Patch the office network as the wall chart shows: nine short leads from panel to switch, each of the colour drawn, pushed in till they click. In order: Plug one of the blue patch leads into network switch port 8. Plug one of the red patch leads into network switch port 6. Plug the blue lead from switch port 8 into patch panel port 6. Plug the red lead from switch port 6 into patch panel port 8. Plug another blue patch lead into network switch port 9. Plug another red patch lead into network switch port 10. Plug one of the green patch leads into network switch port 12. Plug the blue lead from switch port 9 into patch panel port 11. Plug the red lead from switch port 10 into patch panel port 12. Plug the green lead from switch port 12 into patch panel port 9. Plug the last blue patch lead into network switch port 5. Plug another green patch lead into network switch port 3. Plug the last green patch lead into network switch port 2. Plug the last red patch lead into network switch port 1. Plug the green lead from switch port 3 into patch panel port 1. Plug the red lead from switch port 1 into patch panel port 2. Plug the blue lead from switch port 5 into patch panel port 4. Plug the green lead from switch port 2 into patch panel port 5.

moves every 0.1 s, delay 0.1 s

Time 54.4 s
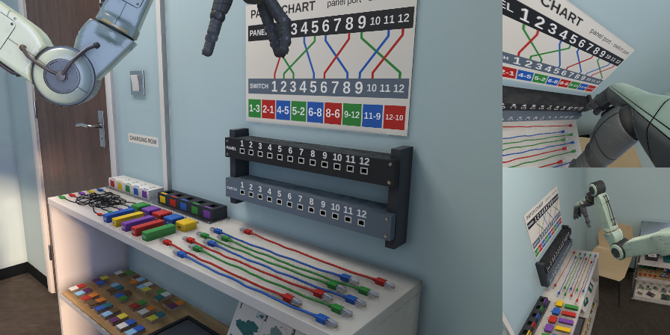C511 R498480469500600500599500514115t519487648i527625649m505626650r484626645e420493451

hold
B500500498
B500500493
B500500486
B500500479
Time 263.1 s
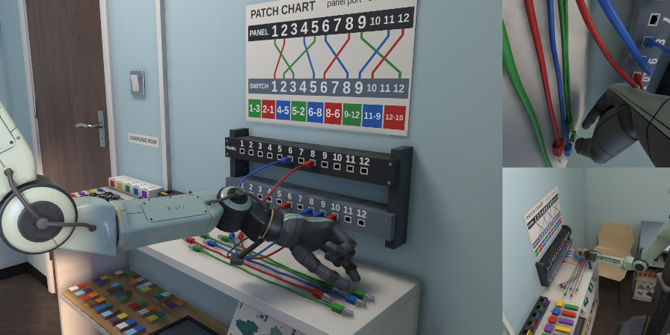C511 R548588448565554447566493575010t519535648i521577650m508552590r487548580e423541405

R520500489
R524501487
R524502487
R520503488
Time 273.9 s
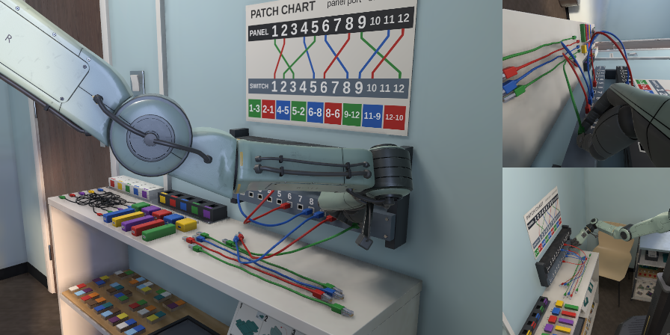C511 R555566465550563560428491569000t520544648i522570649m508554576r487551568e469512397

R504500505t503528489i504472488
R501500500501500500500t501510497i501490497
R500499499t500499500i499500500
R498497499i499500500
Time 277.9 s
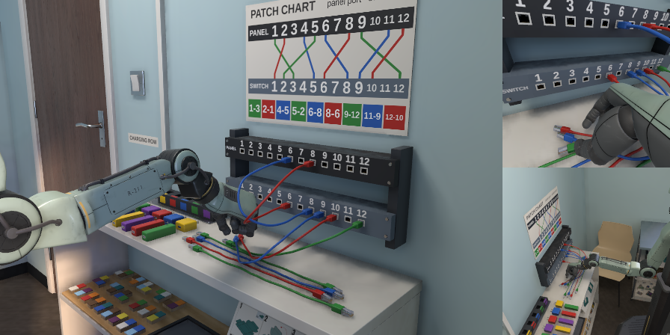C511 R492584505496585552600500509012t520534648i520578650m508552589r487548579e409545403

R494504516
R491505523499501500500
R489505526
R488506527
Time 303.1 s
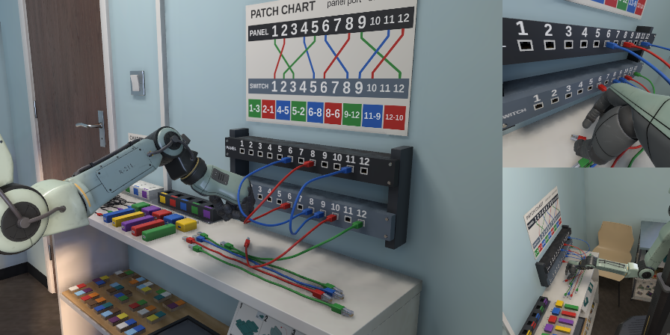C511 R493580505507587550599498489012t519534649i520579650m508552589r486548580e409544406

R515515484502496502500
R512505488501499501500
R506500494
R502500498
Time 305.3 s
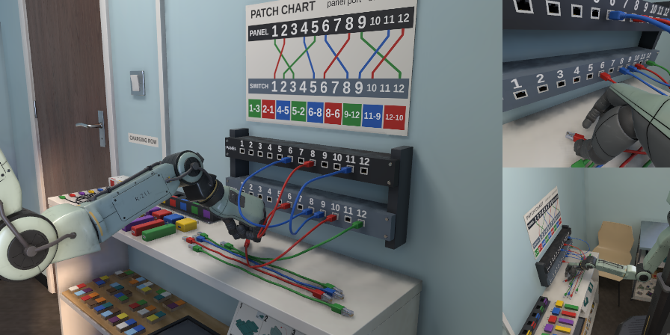C511 R498589507503586551600500493012t520534649i520579650m508552589r486548580e413553409

R500508502
R499504496
R499502492
R500502494
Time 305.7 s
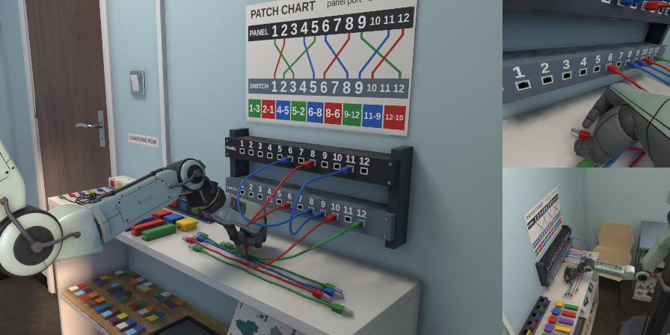C511 R499592507503586551600500493012t520534649i520579650m508552589r486548580e412553409

hold
R500502499
Rt498500500
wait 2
Rt498503500i500496500
R500502500t499505500i501495500
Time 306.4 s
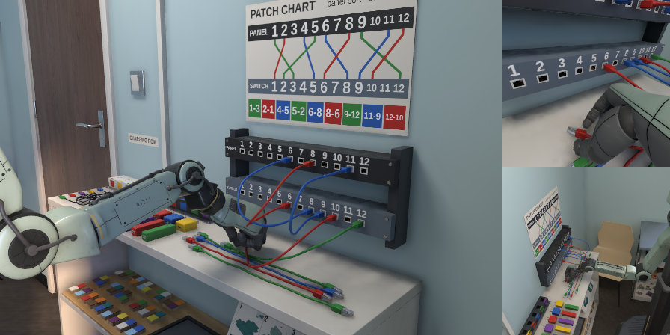C511 R498592506503586551600500493012t521534649i520579650m508552589r486548580e412553408

Ri501495500
Rt499506499i501495500
Rt498506499i500495500
Ri500495500
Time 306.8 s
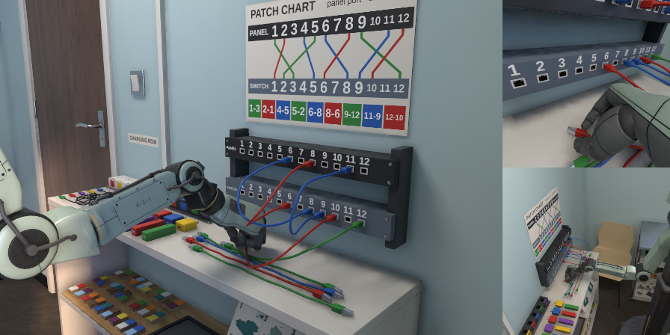C511 R498592506503586551600500493005t522539649i521572650m508552589r486548580e412553408

Rt498504500i500495500
Rt498501500i501494500
Rt499503499i501496499r500500499
Rt499508497i501492496m500500497r500500497
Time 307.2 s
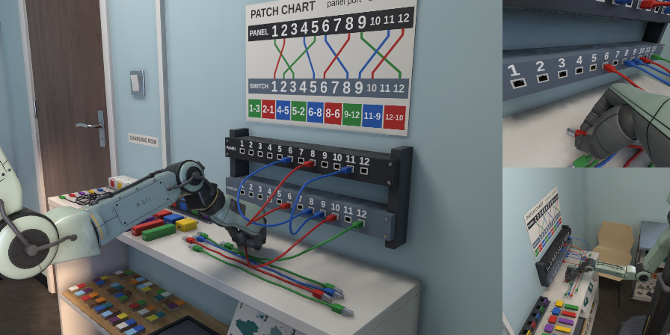C511 R498592506503586551600500493000t521541649i522568651m508552589r486548580e412553408

Rt500513496i502489495m500499496r500500496
hold
Rm500500496r500500496
Rm500500496
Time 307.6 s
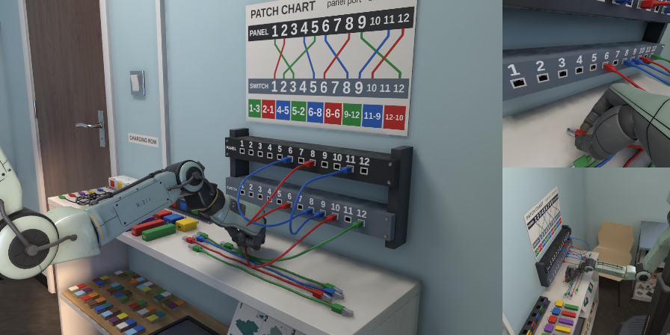C511 R498592506503586551600500493000t521542648i522567650m508552586r486548576e412553408

Rm500500496r500500497
Rm500500496r500501497
hold
R500500500m500500496r500501497
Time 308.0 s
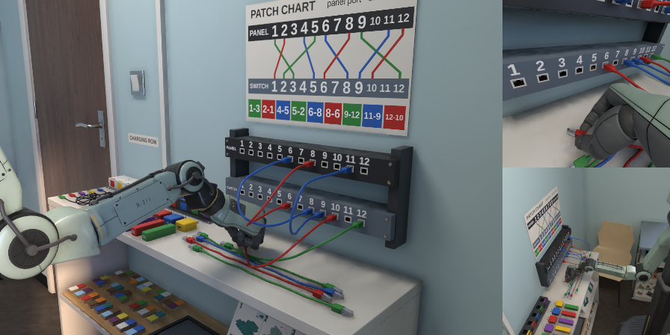C511 R498592506503586551600500493000t521542649i522567650m508552580r486549572e412553408

R500498500
R497494501500501500500t500511497i501492498m500501497r500501497
R492490503500502500500t500507498i500495499
R483490500500505502500t500505499i500496499m500502500r500502499
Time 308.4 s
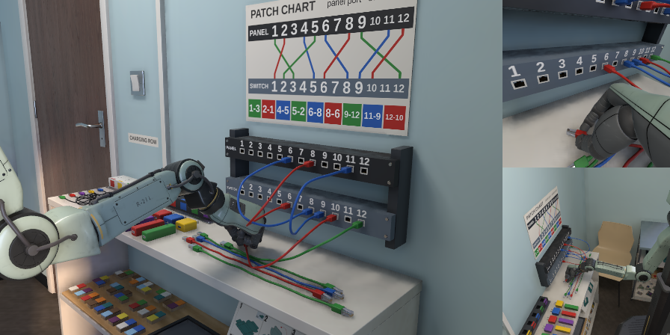C511 R498591506504586551600500492000t520542648i522568650m508553577r486550569e412554408

R474492494500509504500t501504499m500501501r500501501
R468495484501514506500t501505499i501494498
R466497472503518509500t502507498i501493498
R472499461504520511500t501509497i501492497m500500499r500500499
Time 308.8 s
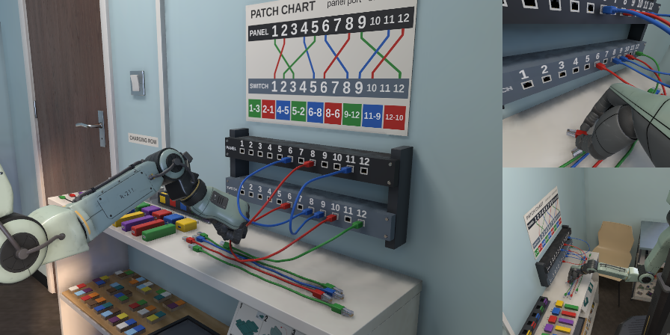C511 R486587502506585552597508476000t520542649i522568650m508554577r486551569e405556404

R482499455505521512500t502510497i502491497
R494499452507520513500t502511497i502490497
R507498452508518513500t502512496i502489496m500500499
R518496453509516513500
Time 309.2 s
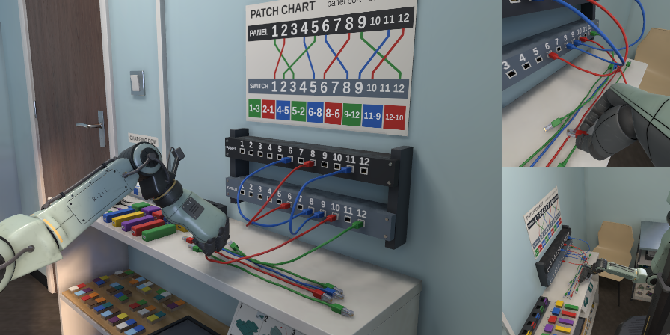C511 R479587485508582557585525452000t520542648i522568650m508554576r486551568e400558396

R526494454510514512500r500501499
R530494456510511511500
R532492458509509510500t502507498i501493498
R533491459509508510500t502504499i500496499
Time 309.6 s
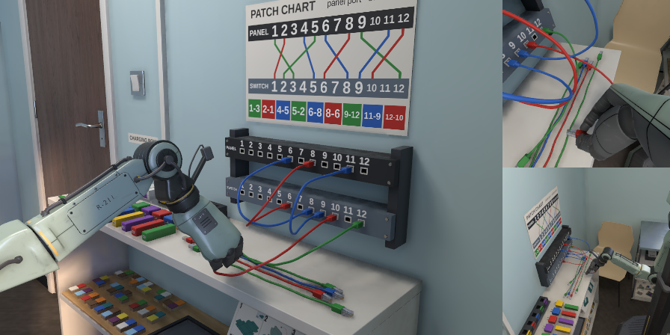C511 R491584463506573568565549442000t520543648i522568650m508554576r486552567e401558390

R532491461509506510500t500504499i501495499m500500501r500499501
R530490461509505510500m500500502r500499502
R529488461510504510500i501494498
R529487461511504511500
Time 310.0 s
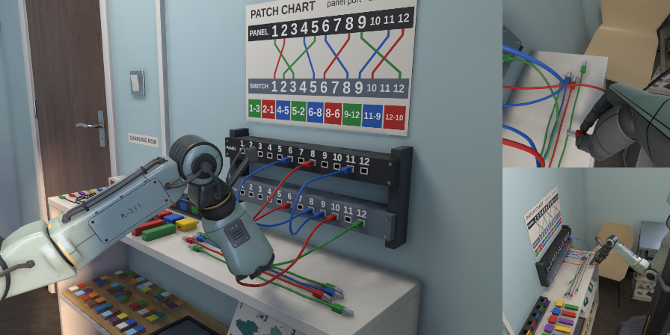C511 R504579446502562578551567446000t520542648i522568650m508554577r486551569e411557389

R531482463512503513500
R534477467513501514500
R536472479513500514500t501506498i501493498m500499501
R536469492513499515500t500506499
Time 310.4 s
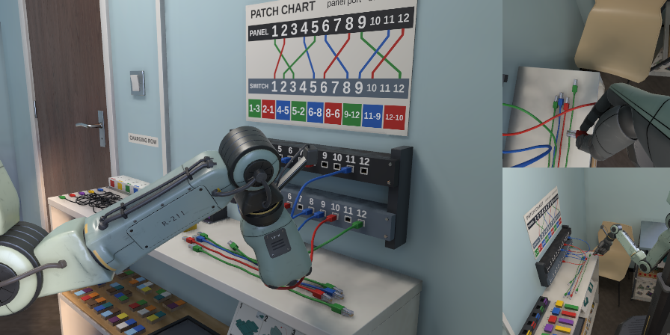C511 R518569432494545589534585460000t520542648i522568650m508554578r486551569e431551385

R535468508512498514500i500494499r500499501
R534468520510497512500t501507498i501493498
R533470529509497510500t501508497i501491497m500501499r500500499
R532472534508497509500t501510497i502490496m500501498
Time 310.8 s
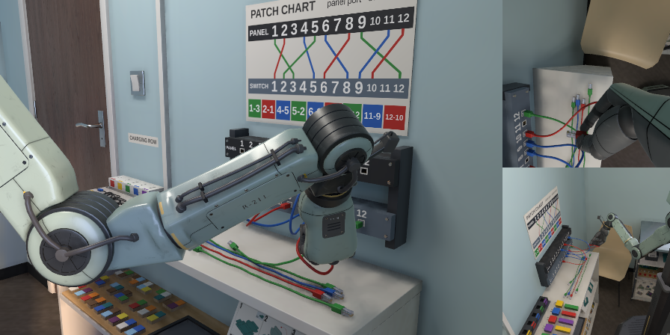C511 R533554437483526595517596477000t519542649i522568650m508553579r486550570e455537386

R529475535507498508500t501511497i502489496r500501498
R527477534506498507500t502512497i502488496m500500498
R522483528504498505500t502513496
R518488523503499503500
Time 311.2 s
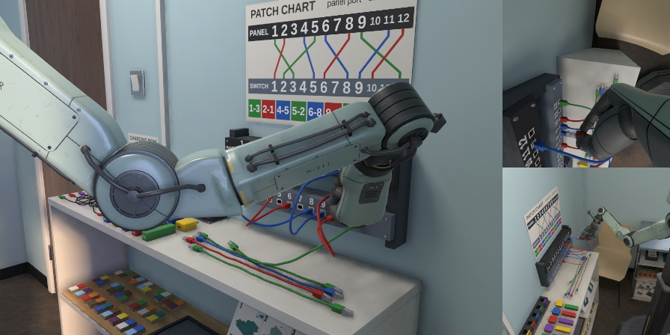C511 R545543451476513596505599488000t519542648i522567650m508554576r486551568e471521391

R512494514
R506498507
R502500503500501500500t501510497i502489496
Rt501506499i501493498
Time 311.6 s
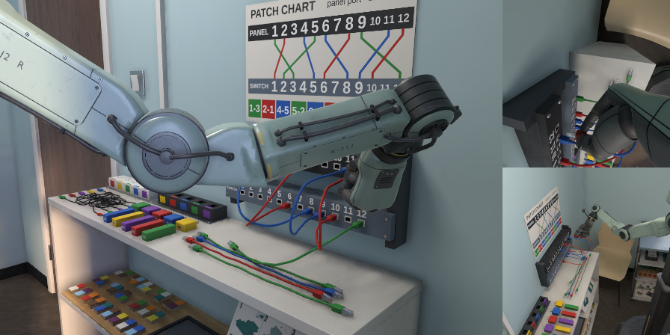C511 R550541457475510596503599490000t519542648i522567650m508554576r486551568e474516393

R500500500500500500500t501505499i501494498m500500501
Rr500500501
Rm500500502
Rr500499502
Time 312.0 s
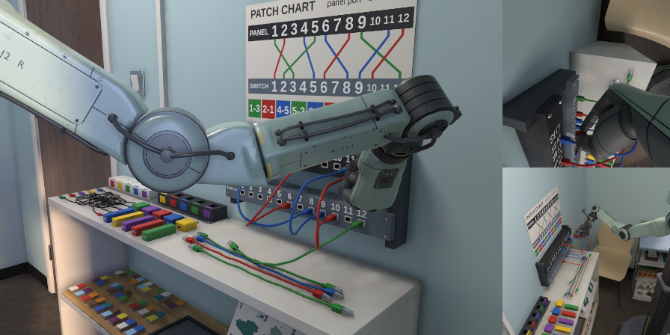C511 R550540457475510596503599490000t519541649i522567650m508554577r486551568e474516393

R502500502499500503500
R505500504498501506500
R507500505498501507500
R506501505498501507500
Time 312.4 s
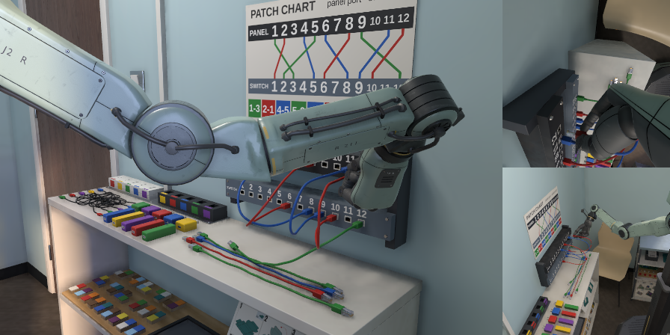C511 R551541458475510596497599489000t519541649i522567650m508554578r486550570e478511394

Rt500507498
R501499501499500501500t500506498i501495498
Rm500499501
R500499500500500500500i501494498
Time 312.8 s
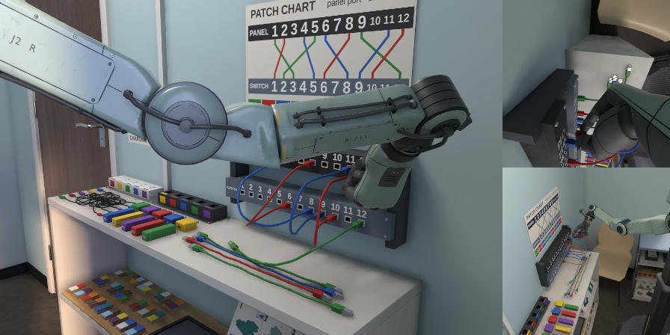C511 R552541459475510596492599487000t519542649i522568650m508554578r486550570e480507395

hold
R501500501
R502500503
R502499503
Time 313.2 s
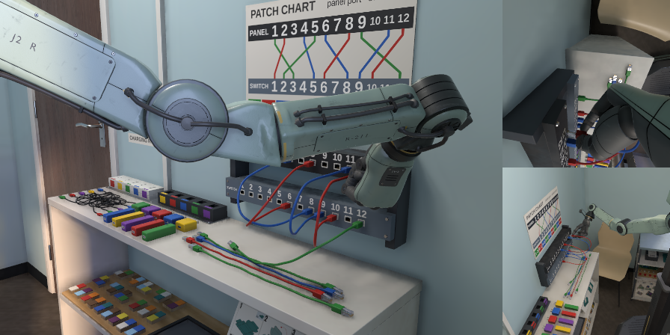C511 R553541460475510596492599487000t519542648i522568650m509553579r486550570e480506395

R502500502
R502500502
R502500502
R502500502
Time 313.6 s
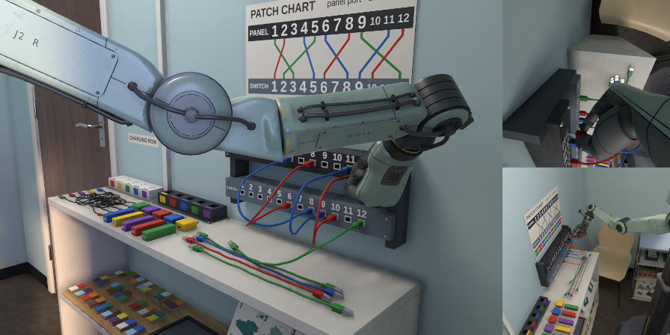C511 R554541461475510596492599487000t519542648i522568650m509553579r486550570e481504396

R502500502
hold
hold
R500500501t501507498i501492498m500501499r500501499
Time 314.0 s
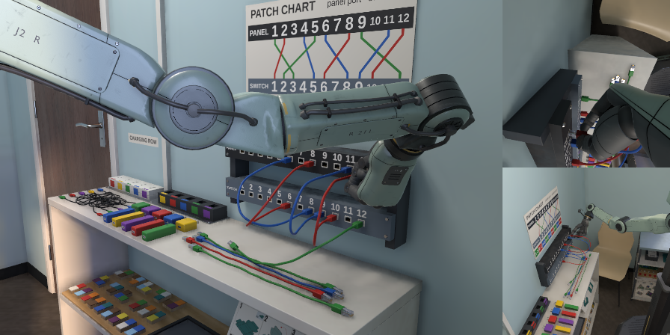C511 R554541461475510596492599487000t519542648i522568650m509553579r486550570e482503396

Rt502510498i502489497
Rt503516495i503483494
R501500502t503522492i504477490m500500499
R502500503t503523491i504476489r500500499
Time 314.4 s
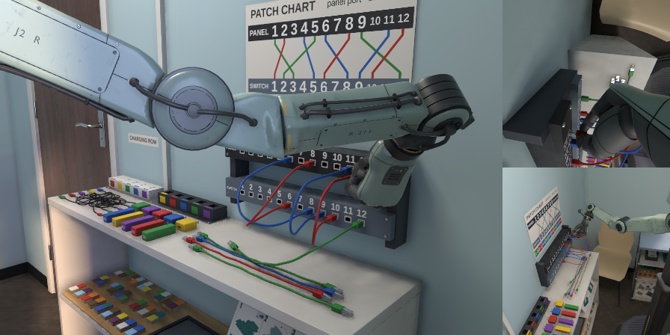C511 R554541461475510596492599487000t519543648i522567650m509554578r486551569e482503396

R502499503m500500498
R502499503i504477490
R503499504
hold
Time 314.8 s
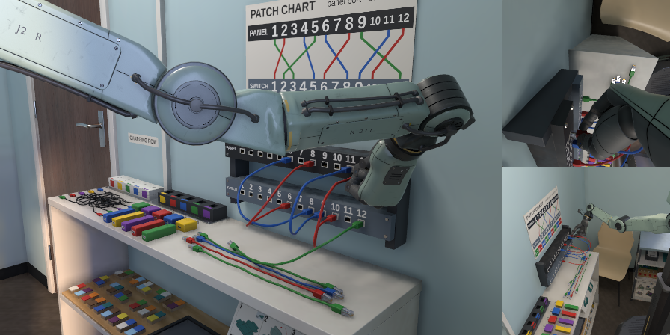C511 R555541462475510596492599487000t518545647i531566651m509554576r486551568e483501397

R502498503t505520493i495476489
R502499503
Rt508520493i495476488
Rt512521493i501477490
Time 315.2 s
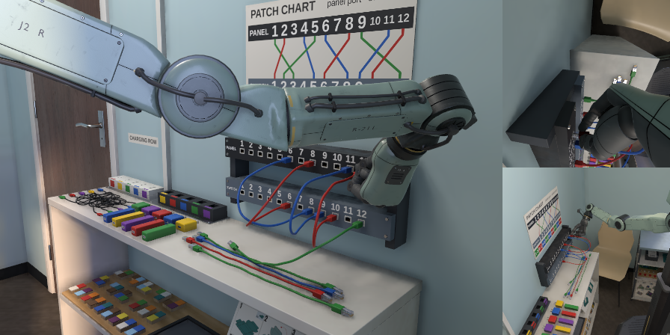C511 R556541463475511596492599487000t514544647i524567650m509554576r486551568e483500397

hold
Rt514523491i504479491
hold
R499500501
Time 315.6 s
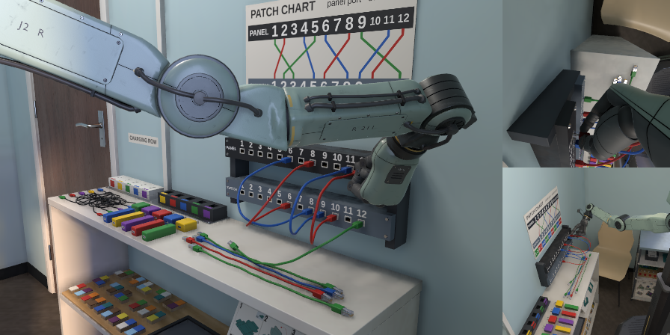C511 R556540462475510596492599487000t514543648i522566650m509554576r486551568e483500397

Rt511519494i503483493
Rt504507499i501493498
Rt500499500i499500500
Ri500501500
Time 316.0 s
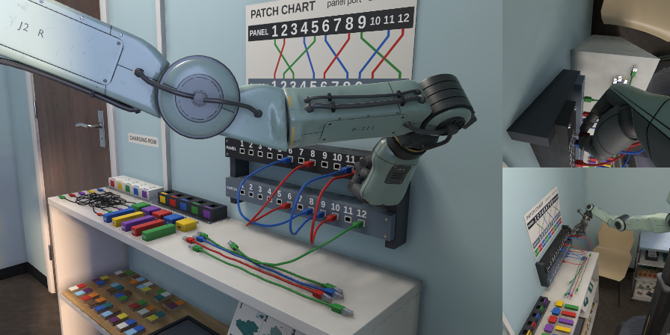C511 R556540462475510596492599487000t514542648i522567650m509554576r486551568e483500397

hold
Rt501500500i500501500
Rt501498500i500502500
Rt502494500i499508499m500500502r500499503
Rt504492500i499509499m500497505r500499506
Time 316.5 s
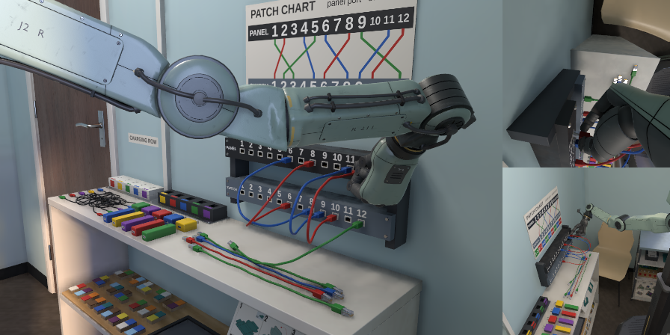C511 R556540463475510596492599487003t514540648i522569650m509554576r486551568e483500397

Rt504495501i499507500m500500506r500497508
Rt503499501m500500505r500498507
R498500497m499501508r500499505
R496500495i500499500r500500503
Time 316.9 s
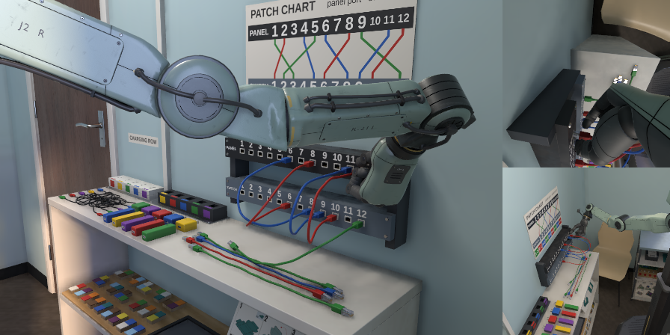C511 R556541463475510596492599487012t518534649i521578650m509553582r486548576e483500397

R494500493498501498500m499500506r500500502
R493498493495501495500
R494498496492502491500
R496497499489503488500
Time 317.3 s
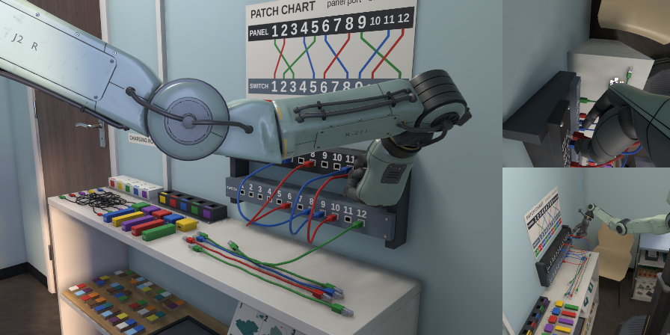C511 R553541460477517596497598482011t519535649i521577650m508553589r486548579e477511397

R497497501488503486500
R497497502488503486500
R496498502486503484500
R496497502483504481500
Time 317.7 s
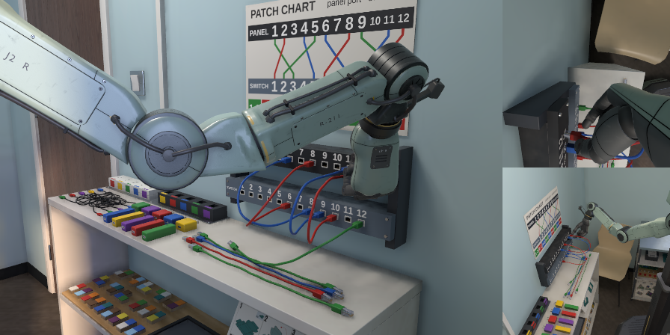C511 R552540460488539591516592463011t519535649i521577650m508553589r486548579e470520401

R495496504481505478500
R495497505480505477500
R494498505479506478500
R495498504479506478500t501500500
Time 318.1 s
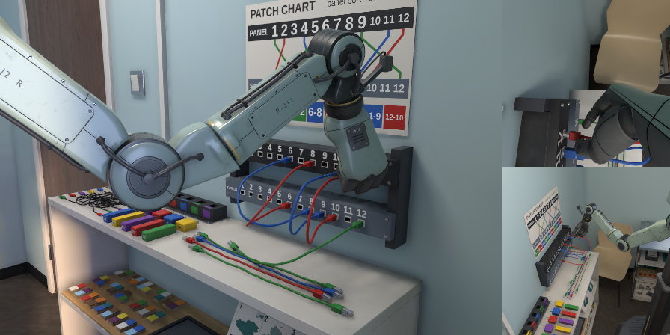C511 R551540460511564576539568438011t519535649i521577650m508553589r486548579e458529410

R495499505480505477500
R495500505480505477500
R494500505479506477500
R495500505480505478500
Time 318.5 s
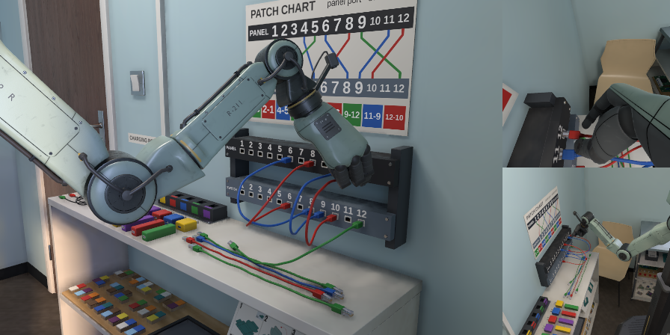C511 R550539461541575552550530419011t520535649i521577650m508553589r486548579e445537417

R496501505483504481500
R498502504489503487500
Rt499499500
hold
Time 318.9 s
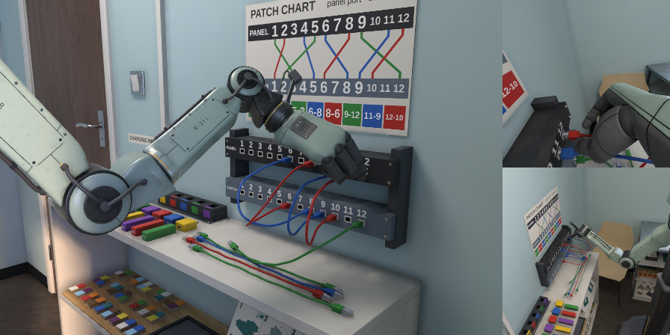C511 R550539461561572534549500413009t521537648i521577650m508553589r486548579e437540419

Rt498497500
R500502501t499499500
Rt499502500i500497500
Ri500496500
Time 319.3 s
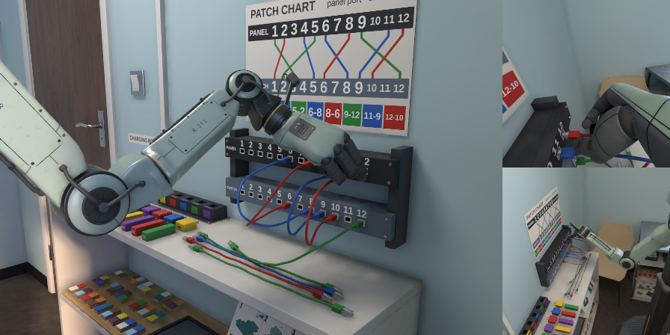C511 R550539461561572534549500413007t521538648i521577650m508553589r486548579e437540419

Rt499502500
Rt499502500i500496500
Rt499502500i500496500
Rt499503500i500496500
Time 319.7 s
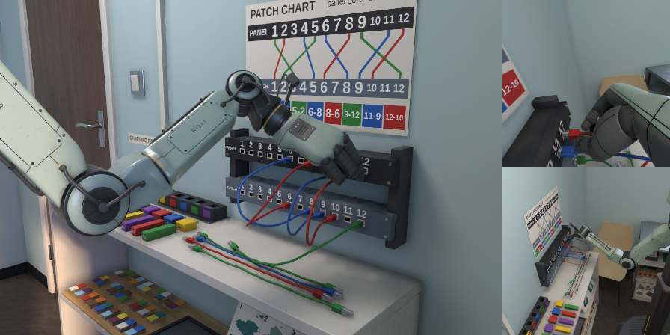C511 R550540462560572534549500413003t520540648i521572650m508553589r486548579e437540419

Ri500496500
Rt499503500i500496500
Rt500498500i501495500
Rt501508498i502491497m500500499r500500499
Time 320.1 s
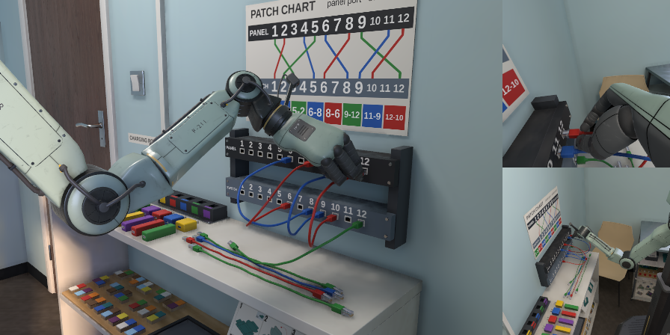C511 R550540461560572534549500413000t519542649i522568651m507553589r486548579e437540419

Rt502518494i503482493m501500496r500500496
Rt502520494i503483493
Rt503519494i503483493m500500496r500500496
Rt503519493i503482492m500500496r500500497
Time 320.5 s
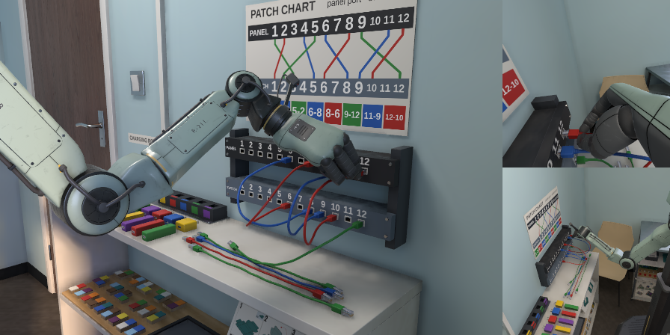C511 R550540461560572534549500413000t519545648i523565649m508553585r486548575e437541419

R502500501t503520493i503481492m500500496r500500497
R504500503t503521492i504480491m500500496r500501497
R506500505t504522492i504479491m500500496r500501497
R508500508t504523491i503478490m500500496r500501497
